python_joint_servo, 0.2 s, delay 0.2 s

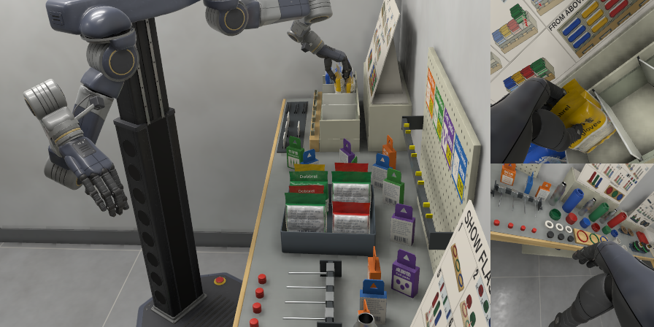R joints 104 37 -41 120 62 -109 -22, 291 -444 1109, 0 -1 -100, 100 0 0, 96, tips 15 -12 123, 21 106 124, 4 106 125, -13 107 122, -28 104 102. L joints 67 84 119 67 -50 -81 -121, 152 713 964, 15 8 -99, -86 -48 -17, 13, tips 15 -36 123, 21 -64 125, 4 -63 125, -12 -61 122, -27 -63 110. Torso joints 697. Base. Camera 1200 -979 1708, -60 64 -48, 76 64 -9
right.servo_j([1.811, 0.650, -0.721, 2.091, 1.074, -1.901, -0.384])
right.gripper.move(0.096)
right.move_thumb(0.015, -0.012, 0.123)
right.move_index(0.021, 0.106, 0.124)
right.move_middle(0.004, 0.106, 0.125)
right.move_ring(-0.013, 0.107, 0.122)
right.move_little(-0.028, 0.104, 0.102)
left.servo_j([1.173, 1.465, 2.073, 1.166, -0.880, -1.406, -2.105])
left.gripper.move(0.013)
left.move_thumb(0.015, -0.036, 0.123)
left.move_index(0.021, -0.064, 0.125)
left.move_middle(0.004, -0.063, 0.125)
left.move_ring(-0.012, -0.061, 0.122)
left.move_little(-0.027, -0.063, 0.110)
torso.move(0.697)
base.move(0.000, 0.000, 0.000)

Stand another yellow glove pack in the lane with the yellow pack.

right.servo_j([1.809, 0.652, -0.720, 2.091, 1.076, -1.902, -0.382])
left.servo_j([1.143, 1.581, 2.022, 1.254, -0.951, -1.476, -2.062])
left.gripper.move(0.000)
left.move_thumb(0.016, -0.042, 0.121)
left.move_index(0.021, -0.060, 0.124)
left.move_middle(0.004, -0.061, 0.125)
left.move_ring(-0.012, -0.060, 0.122)
left.move_little(-0.027, -0.062, 0.110)
